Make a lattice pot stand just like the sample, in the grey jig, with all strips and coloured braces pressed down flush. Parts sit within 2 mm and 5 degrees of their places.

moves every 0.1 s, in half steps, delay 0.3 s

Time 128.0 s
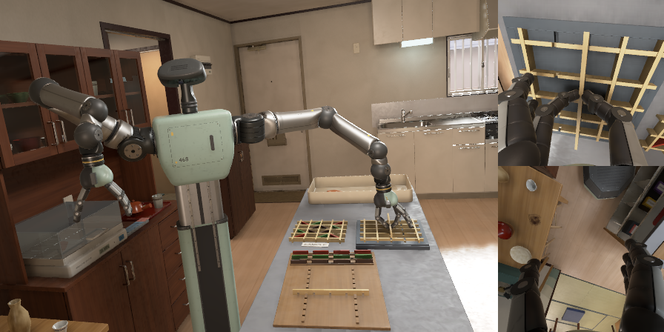C512 R382580536500600501597500523126t500425645i523574647m500574647r477574647e331488587 L627654635511599497404512527000t500509644i523423645m500492646r477422645e579544687

hold
hold
L496496499
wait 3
L498498501496500501500
L498500499494500500500
L496502499493500498500
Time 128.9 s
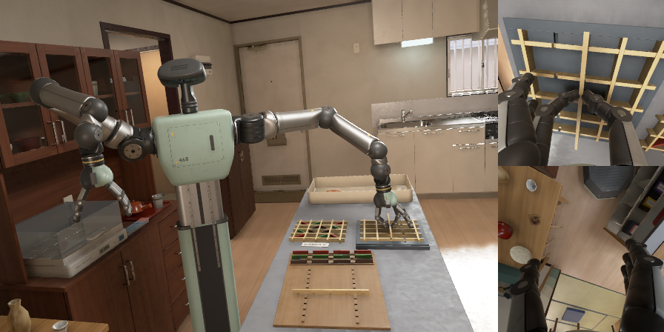C512 R382580536500600501597500523126t500425645i523574647m500574647r477574647e331488587 L626654635511599497404512527000t500509644i523423645m500492646r477422645e579544687

L496504499
L496504501498500501500
L494502502
L494500502
L499500502
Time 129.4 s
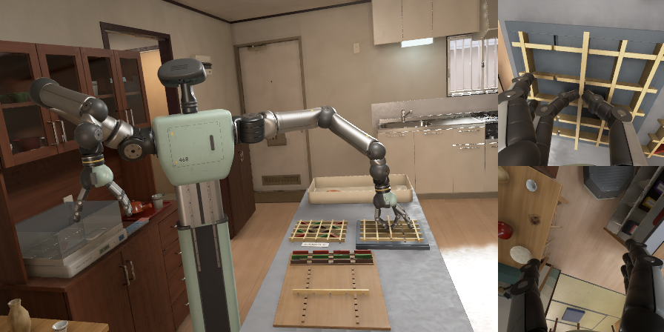C512 R381580536500600501597500523126t500425645i523574647m500574647r477574647e331488588 L626655634511599493404513527000t500509644i523423645m500492646r477422645e578544688

L501502502
L496502501502500499500
L496502501
L498504501502500499500
L498506501502500499500
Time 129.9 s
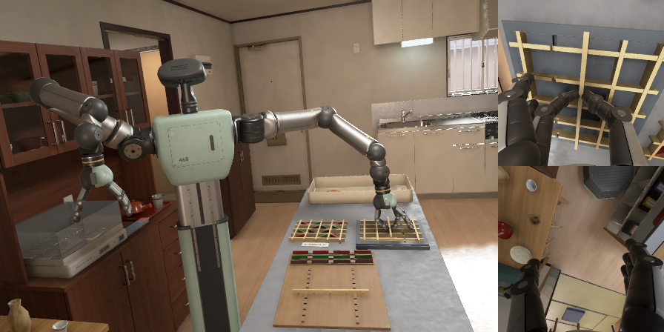C512 R382580536500600501597500523126t500425645i523574647m500574647r477574647e331488587 L626656634511599494404513527000t500509644i523423645m500492646r477422645e578544688

L497504503
L497502505501500498500
hold
L499498504
L500500506
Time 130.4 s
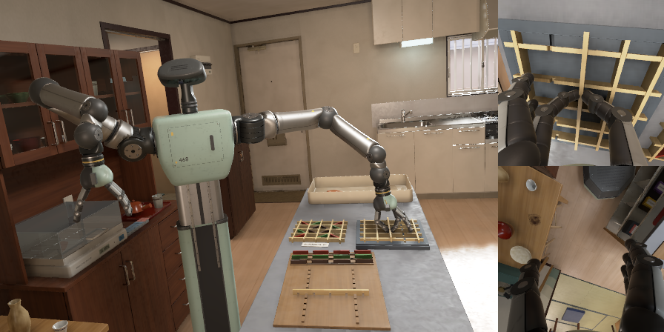C512 R382580536500600501597500523126t500425645i523574647m500574647r477574647e331488587 L626658634512599495405513527000t500509644i523423645m500492646r477422645e579544686

hold
L498502501
L498504499
L498506499
L496508499
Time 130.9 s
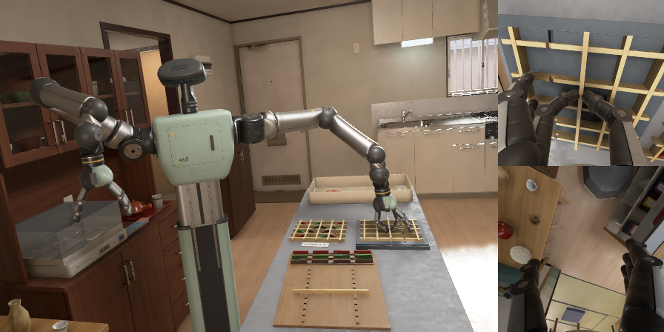C512 R382580536500600501597500523126t500425645i523574647m500574647r477574647e331488587 L626659635512599495405513527000t500509644i523423645m500492646r477422645e579544686

hold
L498500501
hold
hold
Lt500484492m500526485
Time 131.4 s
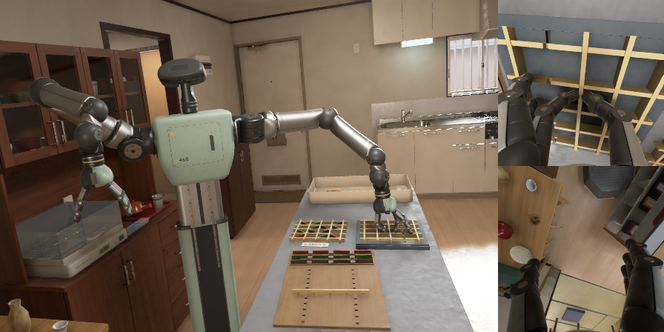C512 R382580536500600501597500523126t500425645i523574647m500574647r477574647e331488587 L626661635512599495405513527000t500509644i523423645m500492646r477422645e579544685

L496496501t500493497m500512495
Lt500501500m500500501
Lm500499500
L498496501t500501500
Lt500501500m500500499
Lt500503500i500497499m500498499r500497499
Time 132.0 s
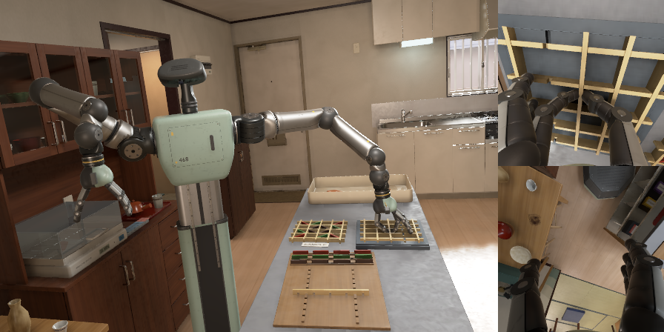C512 R382580536500600501597500523126t500425645i523574647m500574647r477574647e331488587 L626660635512599495405513527002t500510644i523423645m500490647r477422645e579544685

Lt500504500m500497499
hold
Lt500501500i500492495m500498500r500492496
Lt500501500i500486492r500485491
Li500484490r500484490
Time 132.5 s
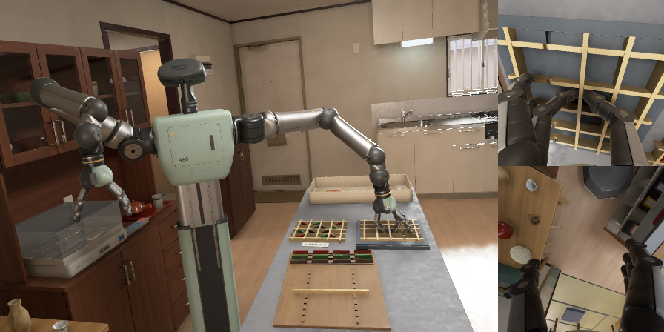C512 R382580536500600501597500523126t500425645i523574647m500574647r477574647e331488587 L626660635512599495405513527008t500514644i523420644m500488646r477420644e579544685

Li500485490r500486490
Li500490492r500491493
Lr500494495
hold
Lr500498498
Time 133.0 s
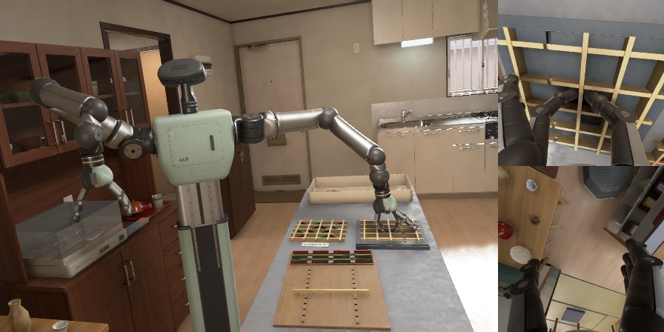C512 R382580536500600501597500523126t500425645i523574647m500574647r477574647e331488587 L626660635512599495405513527011t500515644i523402633m500487646r477403633e579544685

L498496501i500497498
L496484501
L496470499500502500500i500496496
L486458490500506500500
L471452473500512500500
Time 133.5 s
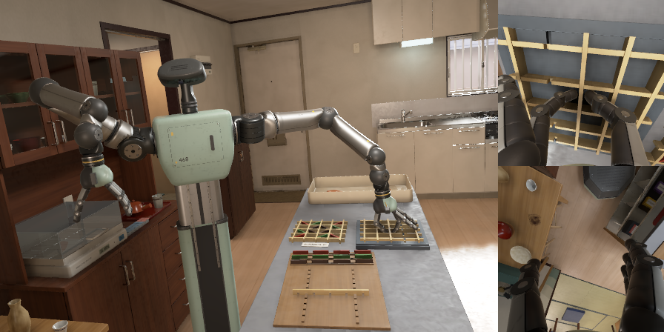C512 R382580536500600501597500523126t500425645i523574647m500574647r477574647e331488587 L626659634512599495405513527011t500515644i523400632m500487646r477398629e579544686

L449468449501524502500
L428486428501534502500
L418496416502538499500
L414498409500540500500
L415498411501540502500
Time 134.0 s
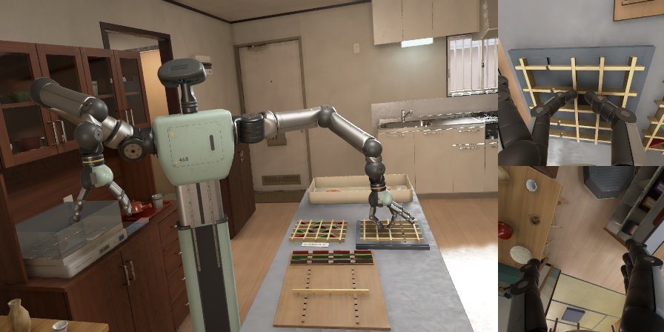C512 R381580536500600501597500523126t500425645i523574647m500574647r477574647e331488587 L616651624511599493411513543011t500515644i523398629m500487646r477398629e579543687

L415498411501542502500
L415498413500540500500
L415498411500540500500
L415498413500540500500
L415498411498540501500e504510411
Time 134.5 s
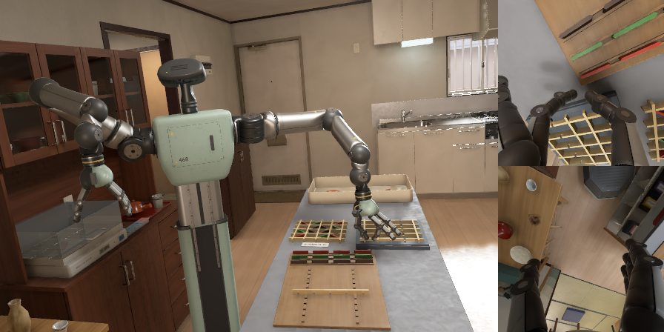C512 R382580536500600501597500523126t500425645i523574647m500574647r477574647e331488588 L592651598508599490434513574011t500515644i523397629m500487646r477398629e582546672

L412498410499542502500
L416496410500542500500
L413500413500540500500
L415498413500540500500
L415498411500540500500
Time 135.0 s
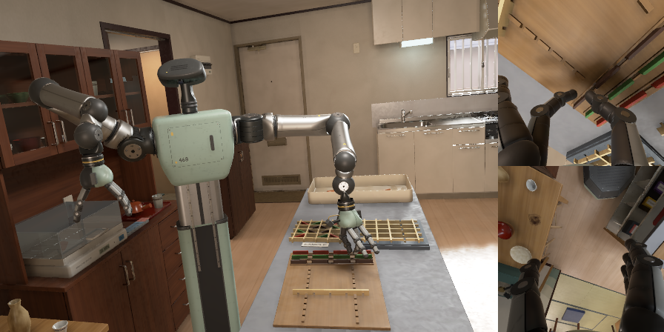C512 R381580536500600501597500523126t500425645i523574647m500574647r477574647e331488588 L569651574503599488468512594011t500515644i523397629m500487646r477398629e583550648

L418498414500538500500e465504398
L423498419500536500500e460500403
L435498430500532500500
L443504444498526501500
L459510460498520501500
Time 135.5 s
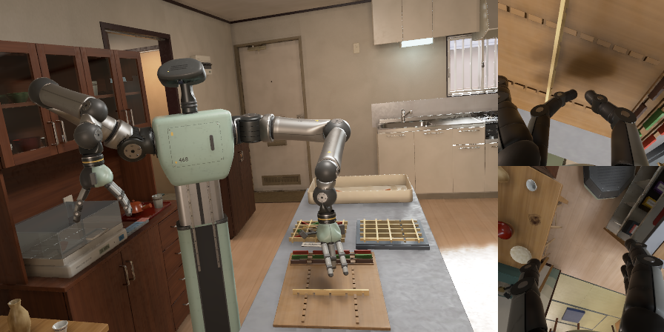C512 R381580536500600501597500523126t500425645i523574647m500574647r477574647e330488588 L546651550499599488504512599011t500515644i523397629m500487646r477398629e575552621

L476516476498512501500
L490516488498506501500
L498510499500502500500
L499502502
hold
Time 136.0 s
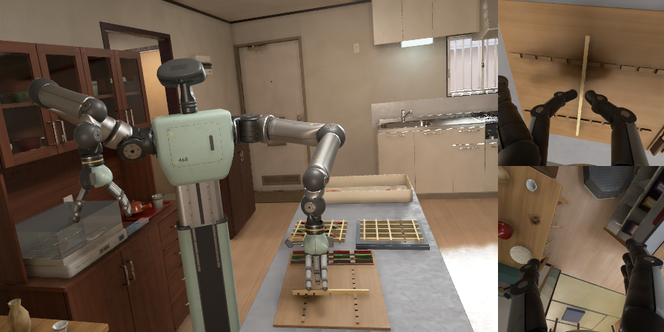C512 R381580536500600501597500523126t500425645i523574647m500574647r477574647e330488588 L536654539497599488520512597011t500515644i523397629m500487646r477398629e568554610

hold
hold
hold
L501500504
hold
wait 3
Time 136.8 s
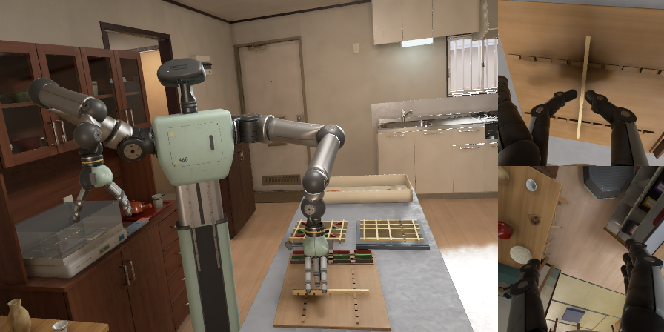C512 R381580536500600501597500523126t500425645i523574647m500574647r477574647e330488588 L536655539497599488520512597011t500515644i523397629m500487646r477398629e568555610

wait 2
L501518502
L501536502
L501532502
L501516502t500499500m500501500
L501508502t500496500m500504500
hold
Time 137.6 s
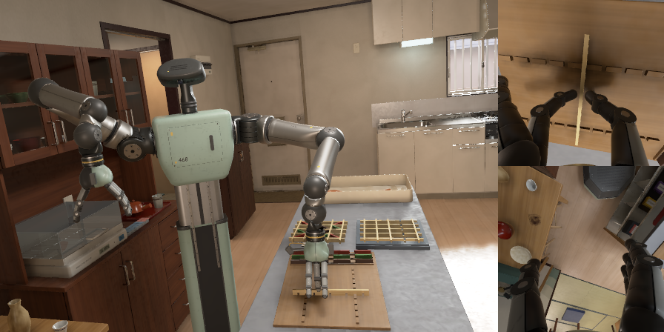C512 R381580536500600501597500523126t500425645i523574647m500574647r477574647e330488588 L536660539497599489520512597011t500515644i523397629m500487646r477398629e567558609

Lm500504500
Lt500496500m500504500
Lt500498500m500499500
Lt500494497i500502502m500510495r500501501
Lt500487493i500505504m500522488r500503503
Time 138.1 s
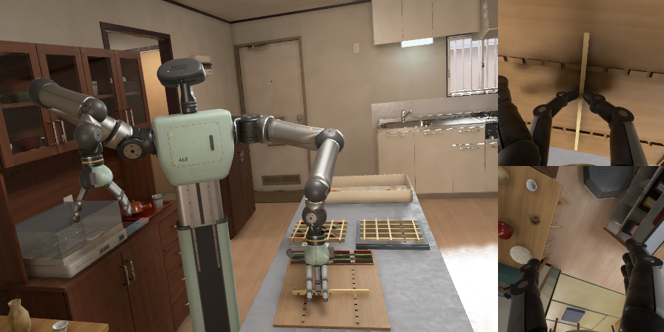C512 R381580536500600501597500523126t500425645i523574647m500574647r477574647e330488588 L537661539497599488520512597004t500512645i523397629m500490647r477398629e567558609

L499486502t500482490i500506505m500530482r500505504
L501470504i500506505m500528484r500506505
L512452513500494500500t500483491i500506505r500506505e515470514
L525444528500488500500i500507505r500506505
L551456551500478500500i500507505r500507505
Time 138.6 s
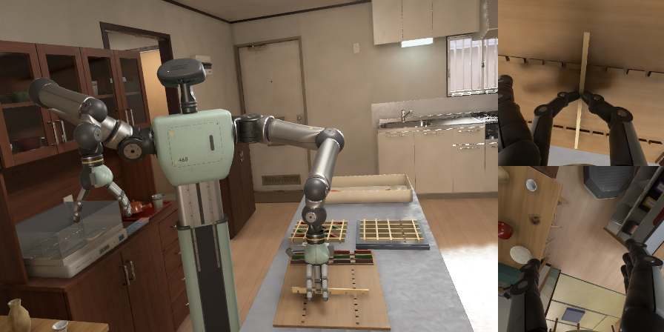C512 R381580536500600501597500523126t500425645i523574647m500574647r477574647e330488588 L537659539497599488520512597000t500510644i523403633m500492645r477402633e567557610

L576474573500468500500i500507504r500507504
L593490587500462500500i500507504r500507504
L596496590500458500500i500507504r500507504
L594500591500458500500i500507504r500507504
L594498589500460500500i500507504r500507504
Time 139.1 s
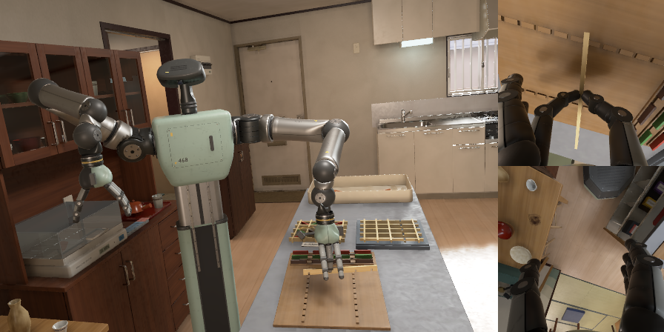C512 R381580536500600501597500523126t500425645i523574647m500574647r477574647e330488588 L553649554500599487497513599000t500510644i523413640m500492645r477412639e578551628

L594498589502460499500i500506503r500506503e515484585
L591498587502460499500
L593498587502460499500
L594500591500458500500
L594498589499458498500
